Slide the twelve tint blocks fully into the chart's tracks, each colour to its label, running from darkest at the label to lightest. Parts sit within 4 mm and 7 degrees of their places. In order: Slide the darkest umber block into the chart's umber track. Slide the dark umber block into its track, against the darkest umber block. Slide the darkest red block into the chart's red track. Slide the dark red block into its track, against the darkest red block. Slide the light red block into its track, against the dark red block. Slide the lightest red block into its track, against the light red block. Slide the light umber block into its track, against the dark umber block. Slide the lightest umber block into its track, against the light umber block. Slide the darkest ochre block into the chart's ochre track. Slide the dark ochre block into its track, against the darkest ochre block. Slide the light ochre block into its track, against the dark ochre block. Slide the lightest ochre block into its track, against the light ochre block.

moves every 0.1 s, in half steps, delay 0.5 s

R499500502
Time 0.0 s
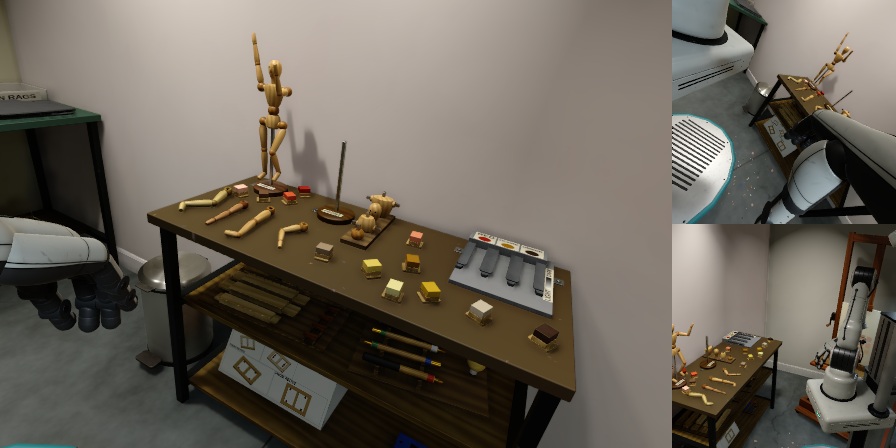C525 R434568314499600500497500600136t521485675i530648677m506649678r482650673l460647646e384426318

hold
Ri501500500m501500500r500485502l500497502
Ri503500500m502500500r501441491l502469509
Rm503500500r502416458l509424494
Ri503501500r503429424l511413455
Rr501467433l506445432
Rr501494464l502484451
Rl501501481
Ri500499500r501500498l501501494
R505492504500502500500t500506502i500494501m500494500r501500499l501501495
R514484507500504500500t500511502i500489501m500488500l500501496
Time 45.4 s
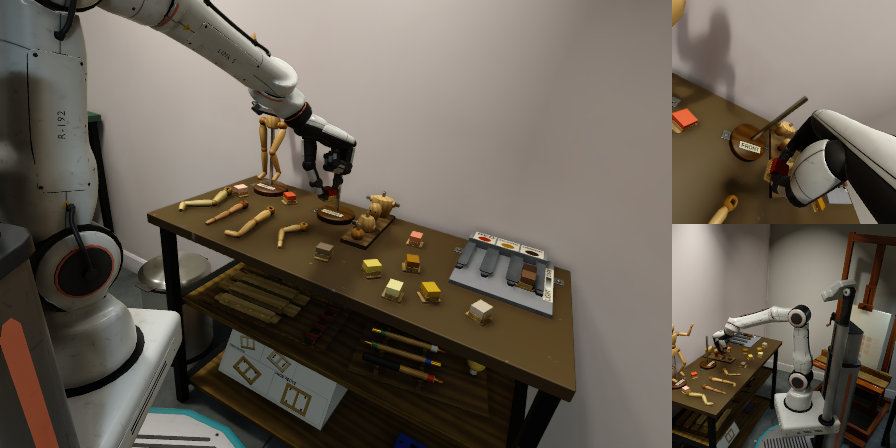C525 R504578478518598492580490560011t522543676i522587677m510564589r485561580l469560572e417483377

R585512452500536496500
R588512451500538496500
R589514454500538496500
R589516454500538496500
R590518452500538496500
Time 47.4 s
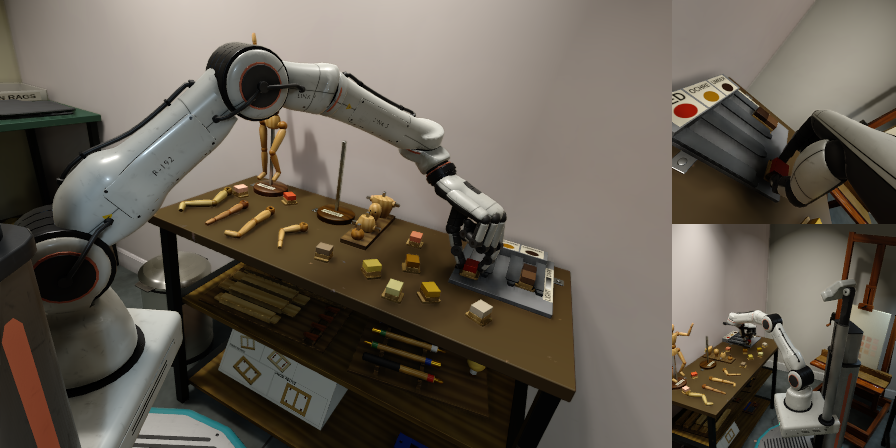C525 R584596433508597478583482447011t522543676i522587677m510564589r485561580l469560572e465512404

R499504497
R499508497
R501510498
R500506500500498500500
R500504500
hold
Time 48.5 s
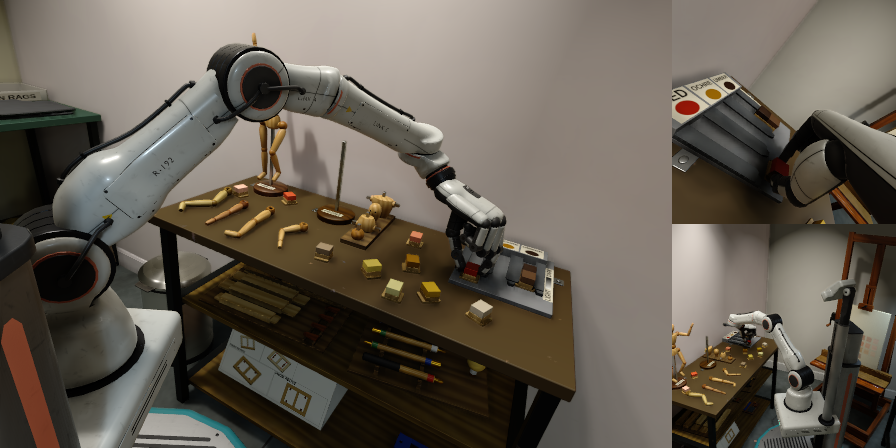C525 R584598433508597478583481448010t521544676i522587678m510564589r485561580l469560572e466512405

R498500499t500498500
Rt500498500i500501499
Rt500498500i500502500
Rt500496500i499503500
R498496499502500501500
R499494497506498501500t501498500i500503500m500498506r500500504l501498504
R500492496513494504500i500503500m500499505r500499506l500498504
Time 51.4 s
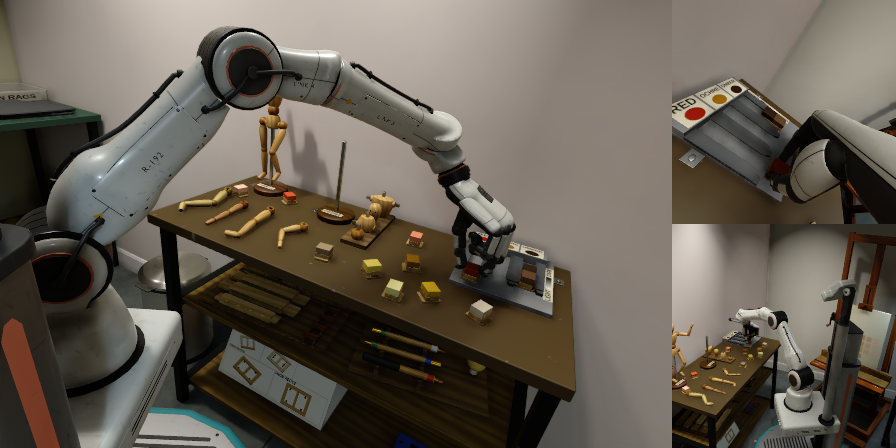C525 R584597433501600498588498453009t521545677i522590678m509562605r486557594l470556584e464507397

R513500528m500500496r500501496l500501497
R515500529t503522493m500500496r500501496l500501497
R514500527m500500496r500501496l500501497
R511500523
R508500515m500501497r499502498l500501498
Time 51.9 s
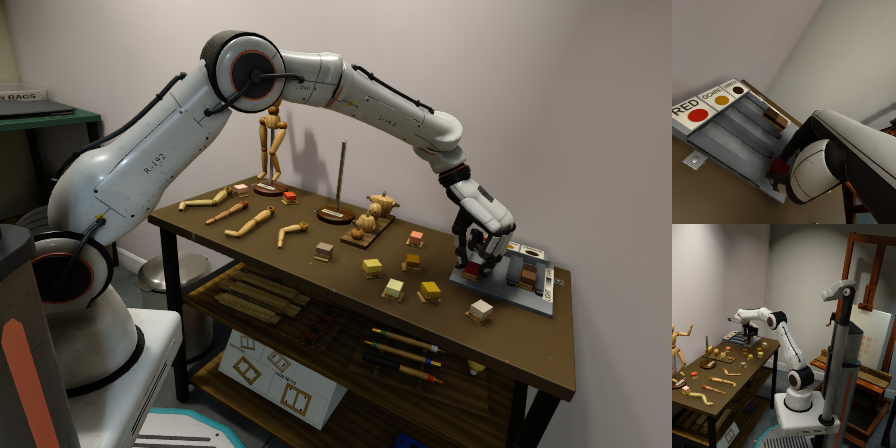C525 R585597435501600498588498453008t521546676i522589678m509562597r486557587l470557578e465508398

R505500509
R503500504
Rm500501499r500502499
hold
hold
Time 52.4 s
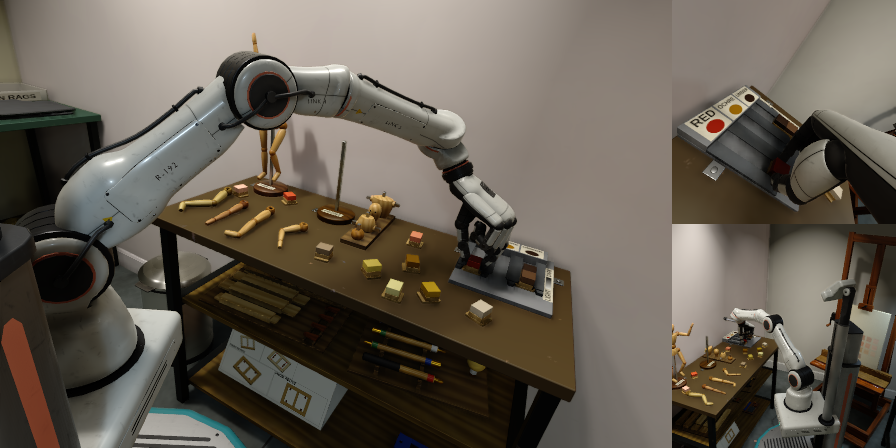C525 R589597442501600497588498453008t521546676i522588677m509562591r486559581l469559573e470515403

Rt501511497i501490497r499500500
R499498497t500501500i500499500m500499500r500499500
Rt500499500i500501500
R498498499t500499500i500502500
Rt500499500i500502500
R498494499t500498500i500503500
R498482499t500490499i500509500m500500503r500500504l501498505
R490470502500498500500t500487499i500511500m500499510r500498505l500498504
R461464512501492498500t500490500i500508500m499499513r500496506l501497508
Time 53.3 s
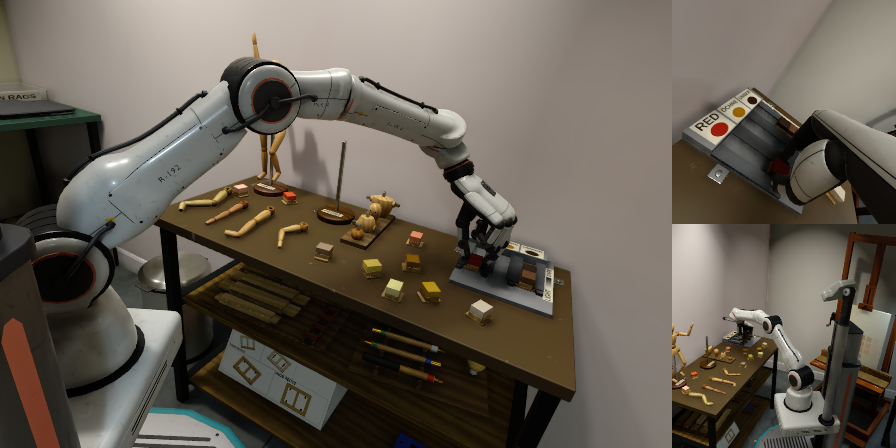C525 R590597444501600498588498453012t521543677i522590678m510563589r486560580l469560572e470516404

R431464522501488498500m499498510r500498508l500499505
R413470529499484497500m499500507l500500504
R405480532499482497500r500500506l500500502
R399484534500480500500l501500502
R399484534500480500500m500501502l501500502
R399484534500482500500r500500501l501500502
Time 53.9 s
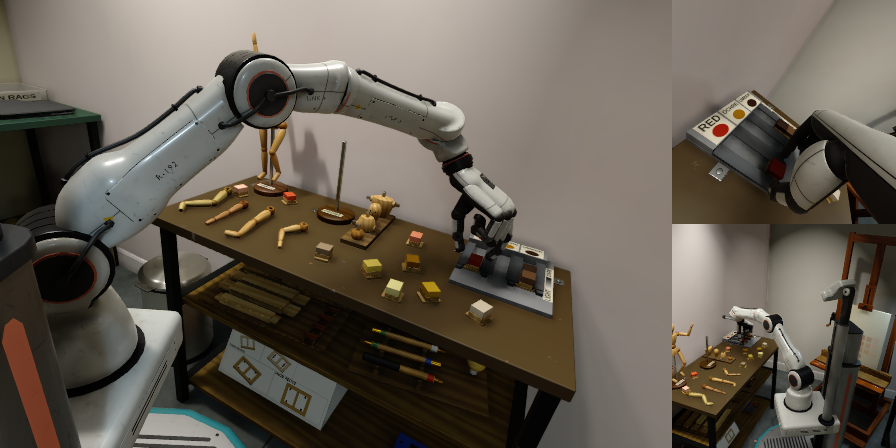C525 R587592445501600498589498455029t521531676i522601678m509562598r486558585l469557577e467512403

R402488533500482500500l500499502
R401490534500480500500
R401490534502480501500
R401492534502482501500
R401494534502482501500
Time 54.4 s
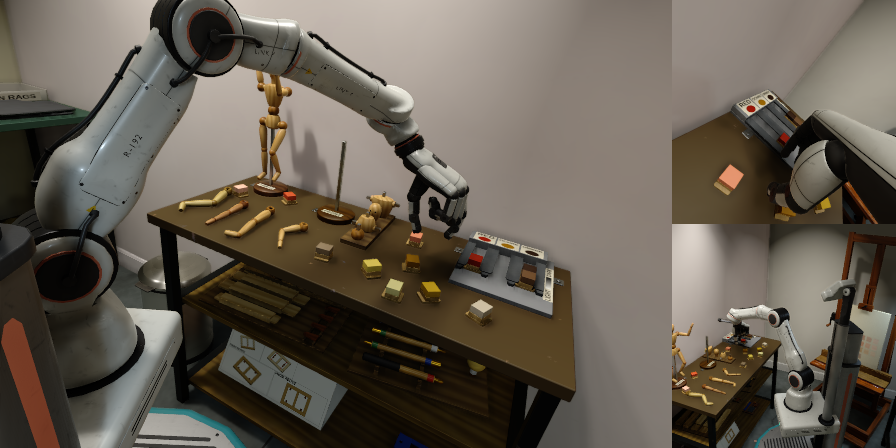C525 R562587454504600498596495471030t521530677i522602678m509562604r486557593l469557582e448496398

R401498539500480500500l501500500
R403500540500480500500
R405502541502480501500
R406502543502478501500
R408506549502478501500
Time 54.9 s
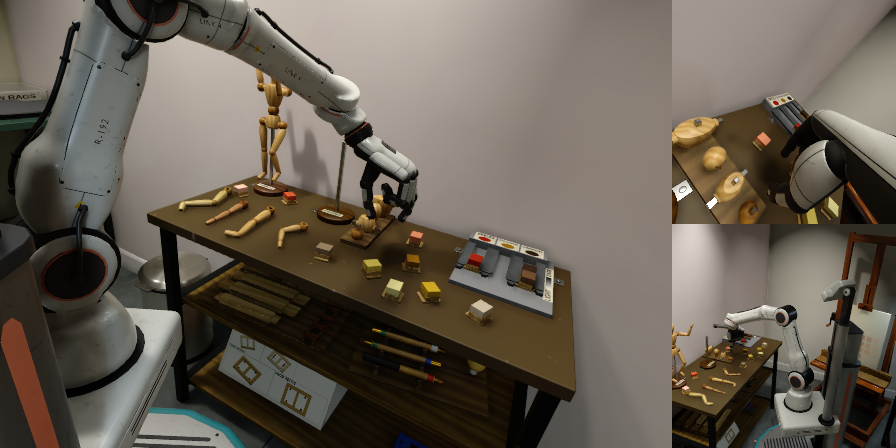C525 R536584464507600500599493488030t521530677i522602678m509562605r486557594l469556584e432488391

R410508552500480500500
R414508558502478501500
R419510565501478503500
R429510573501478503500
R437510580499478502500
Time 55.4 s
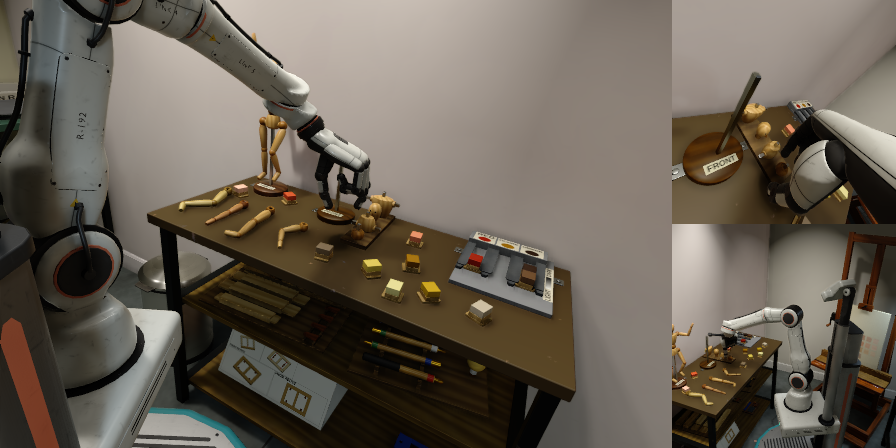C525 R509585476509600502599491508030t521530677i522602678m509562605r486557594l470556584e422484385

R446510585499476502500
R455512589501478503500
R464512589501480503500
R472512580501482503500
R484512557501486503500
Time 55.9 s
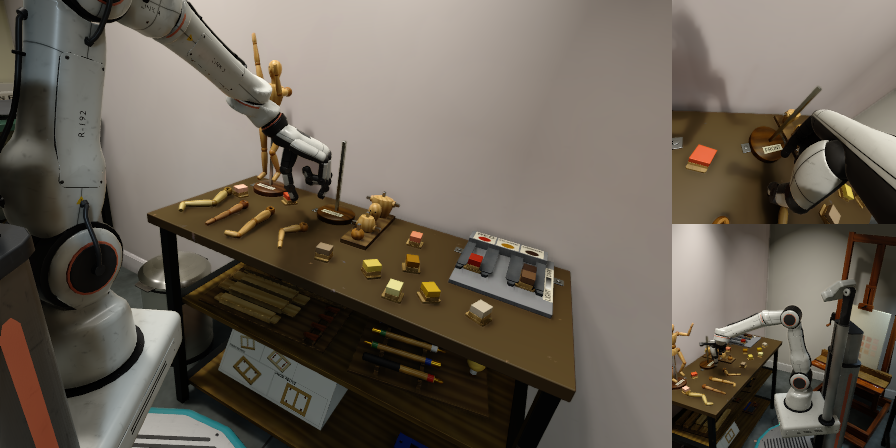C525 R487587493509600503596490527030t521530677i522602678m509562605r486557594l470556584e418485388

R491510531
R498504513
R500500504502498501500
R502498501502498501500
hold
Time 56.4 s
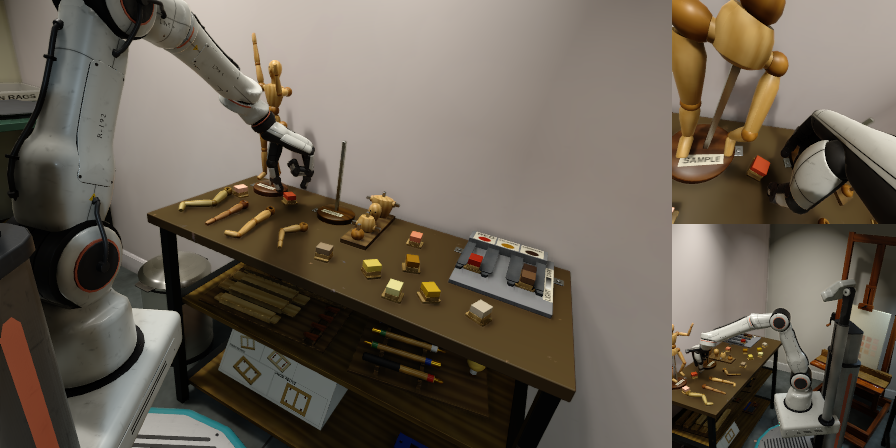C525 R476591516507600503589492545030t521530677i522602678m509562605r486557594l470556584e420490402

hold
hold
R502506501t500505500i499496500
R502516501
R503524499t500505500
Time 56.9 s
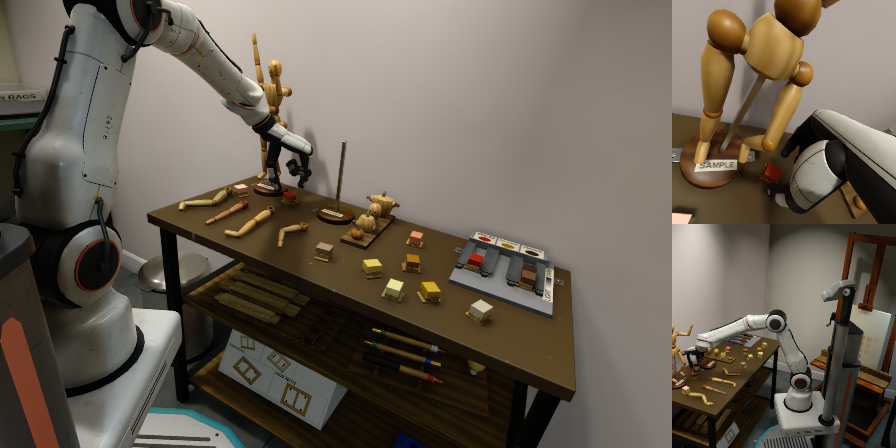C525 R474593521506600503587493549030t521530677i522602678m509562605r486557594l470556584e420491405

R501526498t500504500i500496500
R501520498t500504500i500496500
R500510500t500504500i500496500
Rt500504500i500495500
R499498497t500504500
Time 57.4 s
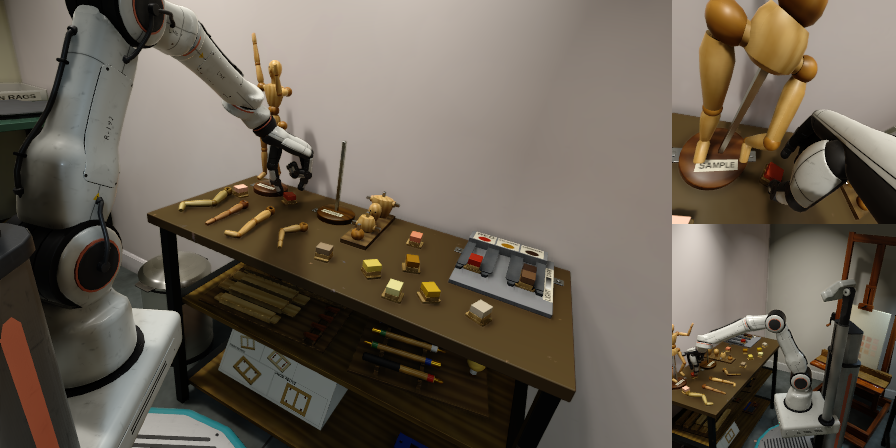C525 R475595521506600503587493549025t521534677i521600678m509562605r486557594l470556584e421492406

Rt500504500i500495500
Rt500504500i500495500
Rt500504500i500495500
Rt500504500i500495500
Rt500504499i500496499
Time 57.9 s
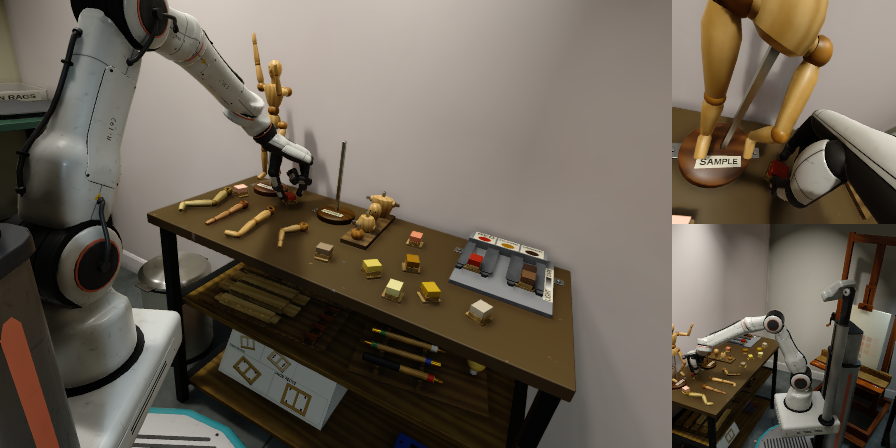C525 R475599521506600503587493549017t522540677i522595678m509562605r486557594l470556584e421493408

R501494498t501512496i502488496m500500496r500501497l500500498
R499484497t501520493i503480493r500500496l501500496
R502470492t502522493i503479493m500500495r500500496
R512458470503506499500t502522493m500500495r500500496l501501496
R523452444503512499500r500500496l501501496
R533460423500516500500m500500496r500500496
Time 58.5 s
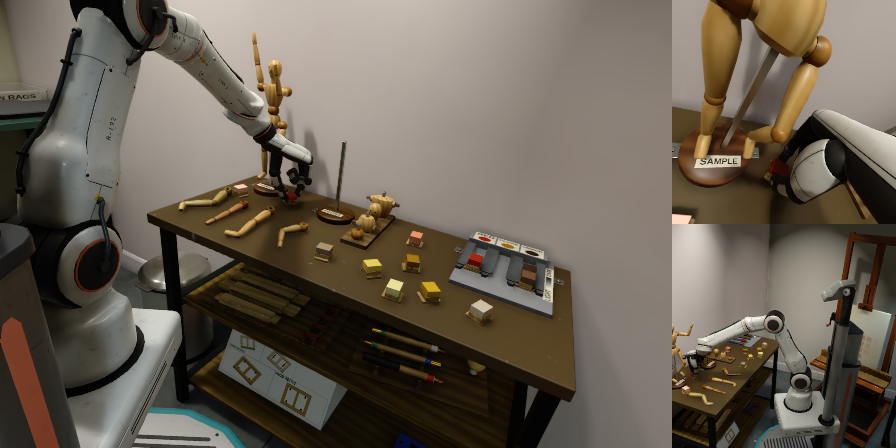C525 R475599521506600503587493549010t522544677i522590679m509562606r486557594l470556584e421492408

R544472413500520500500m500500496r500501496l500501497
R553480408501524498500m500500496r499501496l500501497
R558480412501524498500m500500496r499501496l500501497
R564480418498522499500m500500496r499501497l500501497
R571482423498522499500
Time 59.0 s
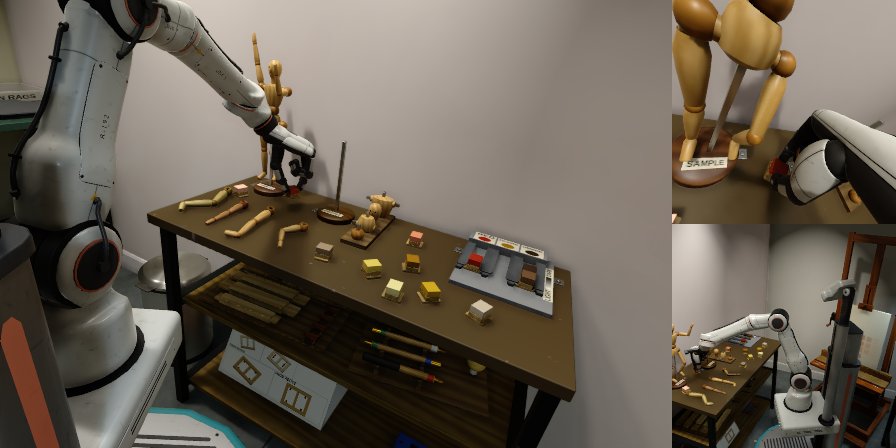C525 R477591515507600505589492545008t522545676i522588678m509563599r486557587l470557579e420489401

R574484429498522499500m500501496r500502498l500501498
R581484433498522499500
R586486437498522499500
R587488440498522499500r499502499
R590492442498524499500
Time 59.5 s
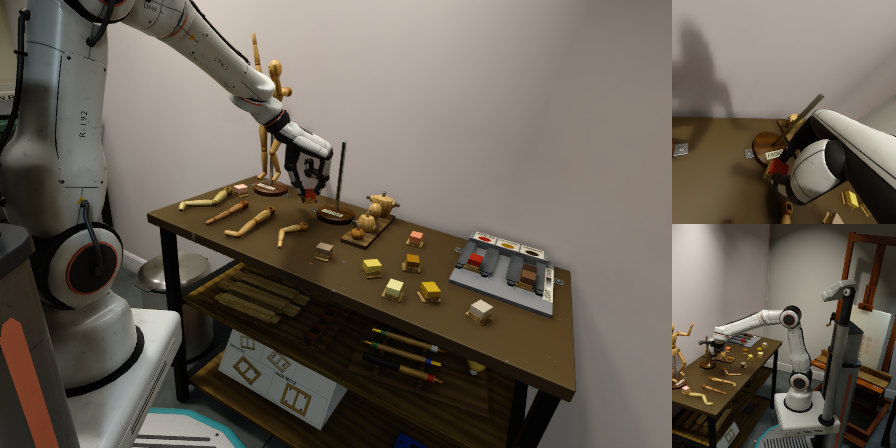C525 R492585492508600505596491526009t522545676i522588678m509563593r486558582l470558574e419485387

R591496446498522499500
R593500445498522499500
R590504448498522499500
R591508449498522499500
R591510449499522497500
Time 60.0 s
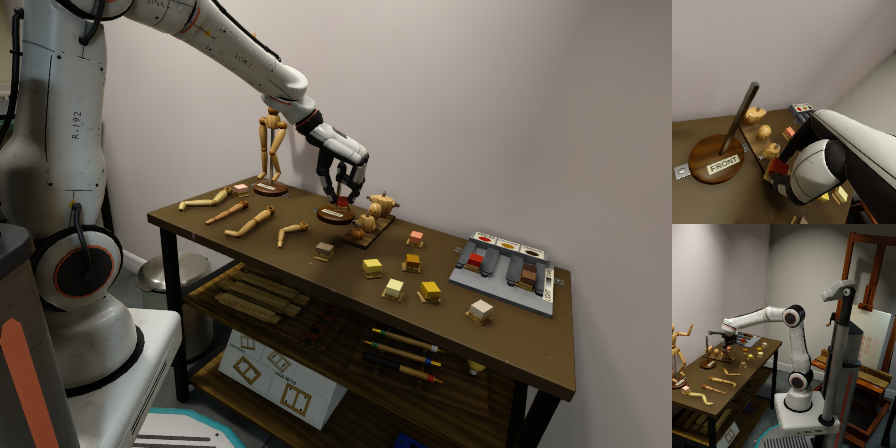C525 R513581473508600503599492506009t522545676i522588678m509564589r486560580l469559572e421484383

R591514450499520497500
R591516450498520499500
R591518450498522499500
R591518449499522497500
R591520450499520497500
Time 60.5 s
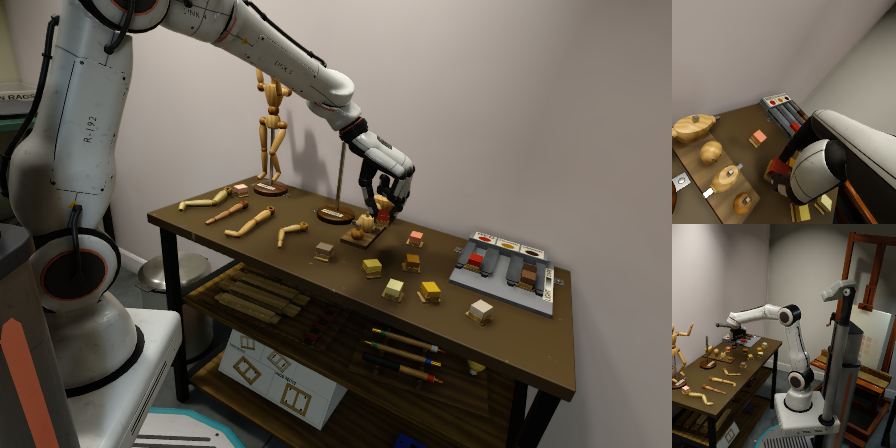C525 R538582458507600500599493486009t522545676i522588678m509564589r485561579l469559572e431487388

R588522451499520497500
R584524454499520497500
R575524461499516497500
R549524473499510497500
R521520488499506497500
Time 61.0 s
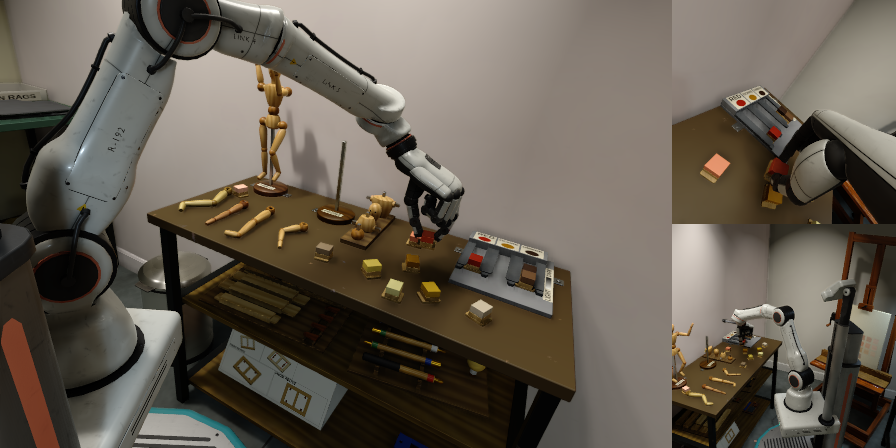C525 R562586444506600498594494467009t522545676i522588678m509564589r485561579l469559572e446493393

R505512498
R502504501
hold
hold
hold
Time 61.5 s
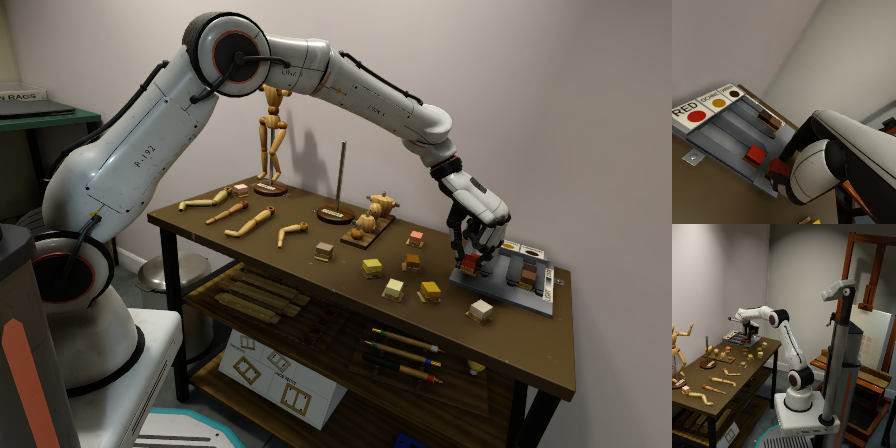C525 R582593433505600497588494453009t522545676i522588678m509564589r485561579l469559572e461503396

hold
hold
hold
R497498501
hold
hold
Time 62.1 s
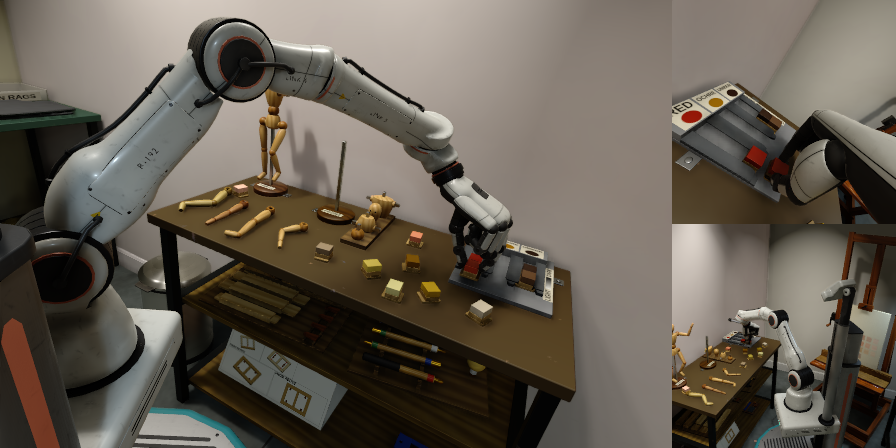C525 R584595432506600497587493452009t522545676i522588678m509564589r485561579l469559572e462504397

hold
R498504499
R501510503
R505512513500498500500
R511506523
R513502528
R514504531
R514502531
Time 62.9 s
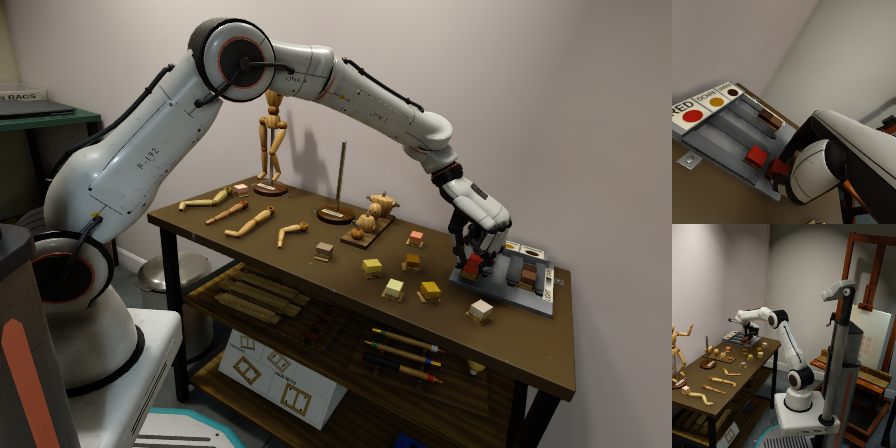C525 R583596433506600497587493452009t522545676i522588678m509564589r485561579l469559572e462504397

R513502528
R510504520
R506502512
R502502505
hold
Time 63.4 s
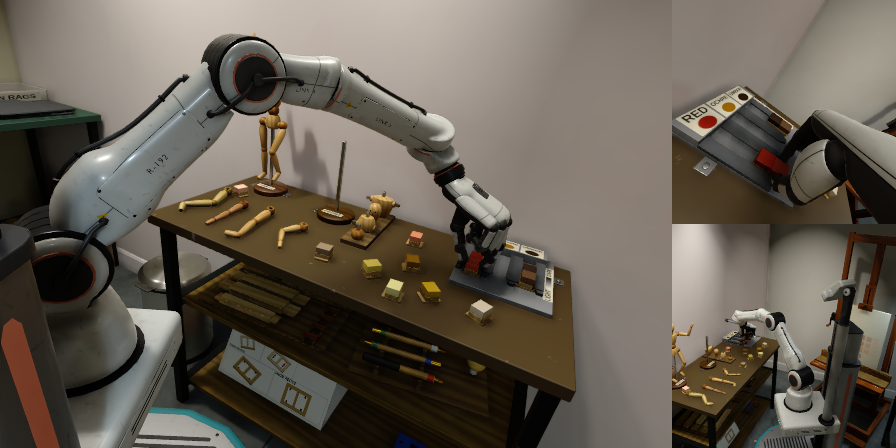C525 R587597439506600496588493452009t521546676i522588678m509564589r485561579l469559572e465509400

hold
Rt502516495i503484495
R498500499t501505499i501495499
Rt500499500i500501500
Rt500499500
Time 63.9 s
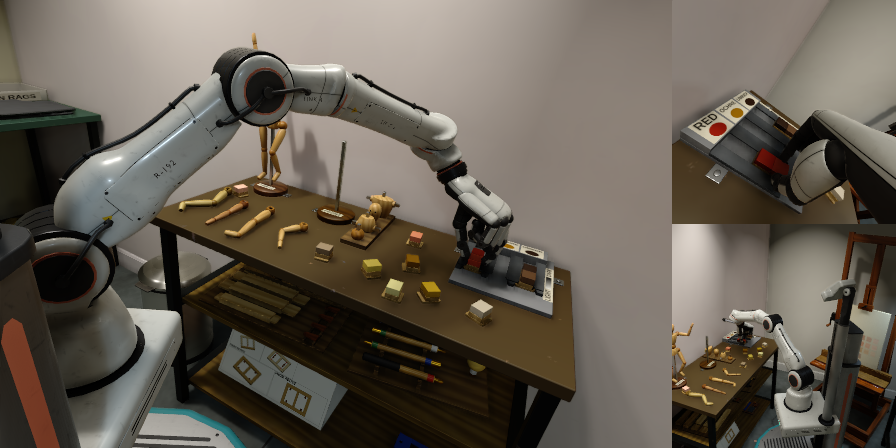C525 R589597443506600497588493452009t521546676i522588678m509564589r485561579l469559572e468513403

Rt500498500i500501500
R498494499t500498500i500502500
R498482499t500494500i500506500m500499502r500499502l500499502
R495470502t500488500i499512500m500500503
R478458518502498501500i499509500m500498510r500497508l501497507
R459456538503496504500m500500508r500498506l501498504
R442468556502492505500i500501500m500500509l501498508
R430486566502492505500m500500503r500500503
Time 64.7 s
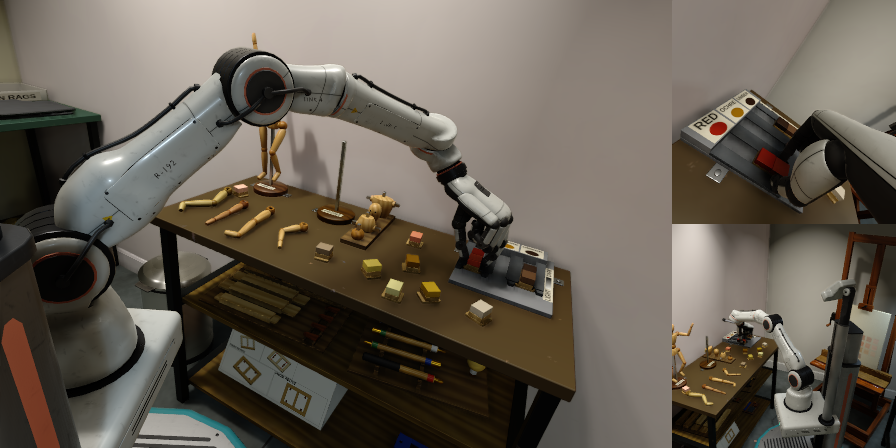C525 R589597443506600496588493452013t521543676i522591678m509564589r485561579l469559572e468513403

R427498569502492505500m500500503r500500503l501499506
R424500570502492505500m500500503r500500503l501500503
R431508564502492505500r500500503
R439514557502492505500m500500503r500500503
R462522533m499500502
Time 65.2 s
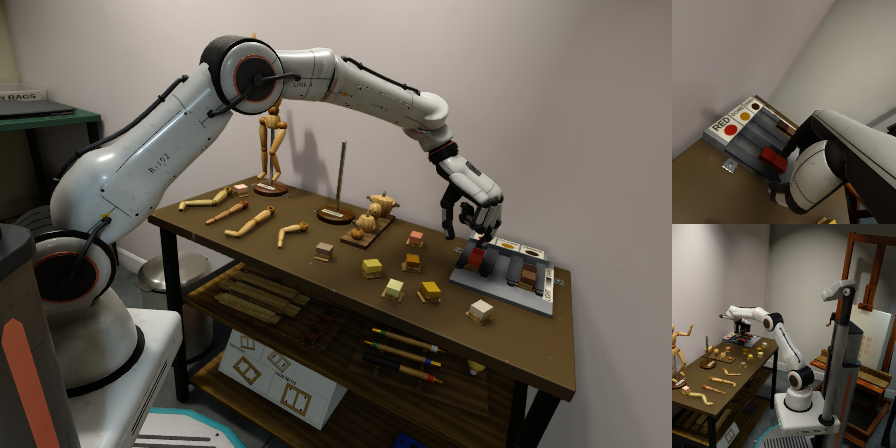C525 R582588451505600498589495455030t521531676i521602678m509563599r486558587l469556579e463509404

R482522514m499500502r500499502
R495514502
R498504499m500500501
hold
hold
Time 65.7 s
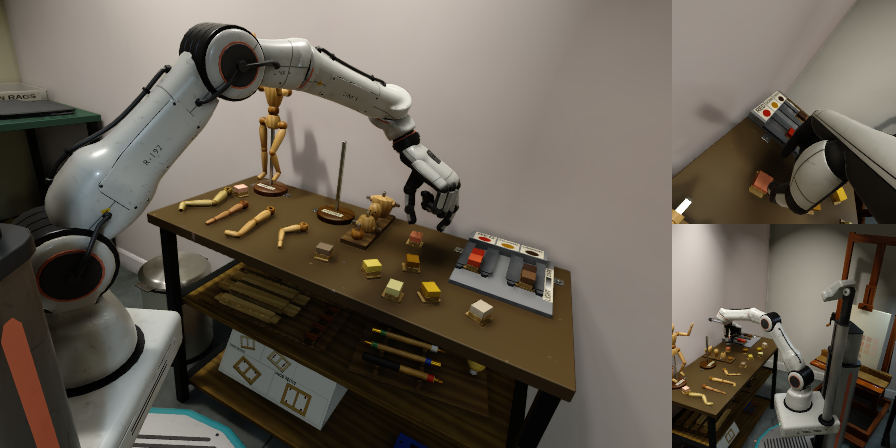C525 R563589469501600500592499462030t521531676i521602678m509562603r486558592l470556584e455506409

R498498499
hold
hold
hold
hold
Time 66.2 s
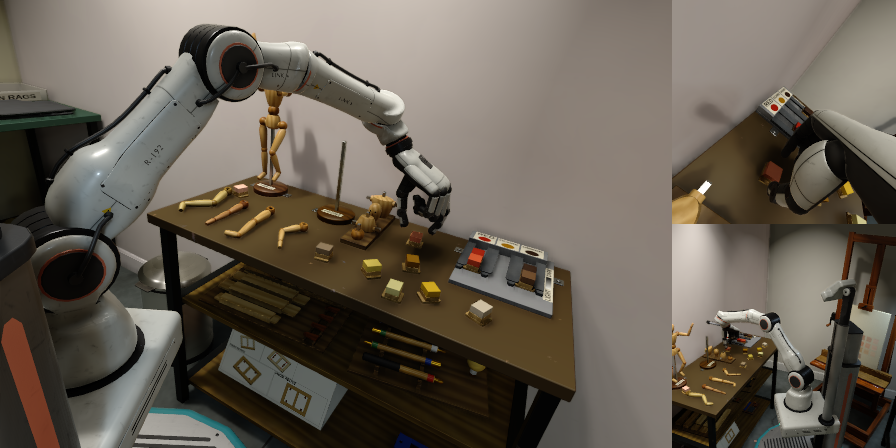C525 R561593472500600500593500462030t521531676i521603678m509562605r486557594l470556584e455507410

hold
R499496497
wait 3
R499506497500498500500t500504500i500495500
R499514497
R499520497500498500500i500495500
R499520497t500503501i500494500
R499516497
R498508499t500504500i500494500
R498502499t500506500i500494500
Ri500494500
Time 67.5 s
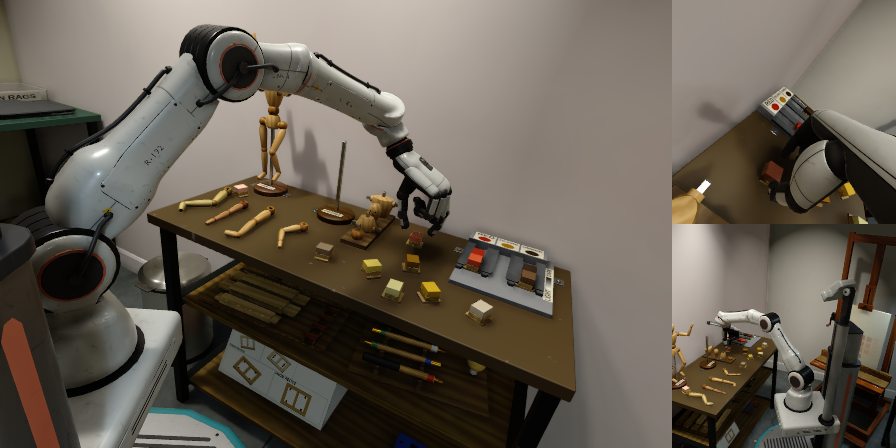C525 R561595471500600500593500463026t521534676i522599678m509562605r486557594l470556584e455507410

Rt500505500i500494500
Rt500505500i500494500
Rt500501499i500498499
Rt500509498i501491497m500500498r500500498l500500499
R498496499t502517495i503483494m500499495r500500496l501500496
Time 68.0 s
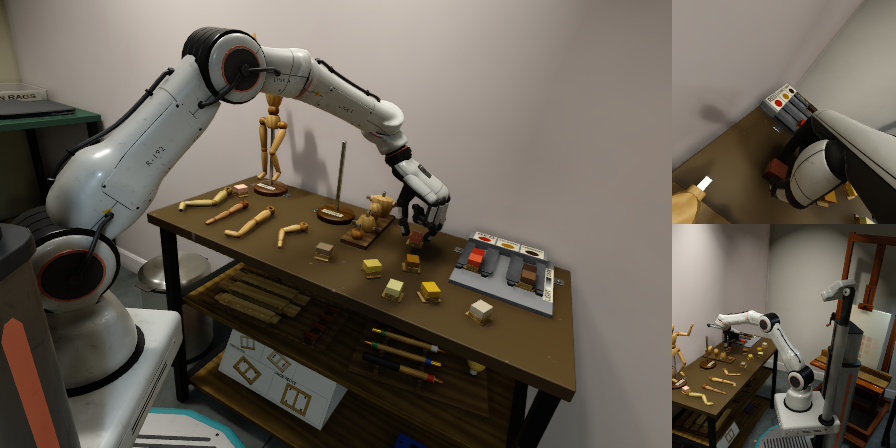C525 R561599471500600500593500464017t521538677i522592678m509562605r486557594l470556584e456507410

R498492499t502524493i503478493m500499495r500500496
R498484499m500500495r500500496l501501496
R500474496i503478492m500500495r500500496l501501496
R509456482r500501496
R521442461502504501500m500500496r500501496l501501497
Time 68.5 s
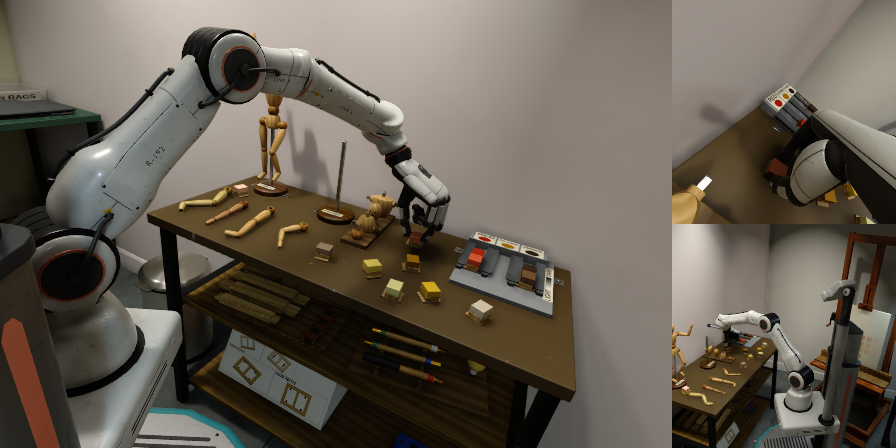C525 R561599471500600500593500464011t521542677i522587678m509562605r486557593l470556584e456507410

R534454439502510501500m500500496r500501496l500501497
R542480423500512500500
R549494413500512500500m500500496r500501496l500501497
R550496411500510500500m500500496
R550498411498510499500
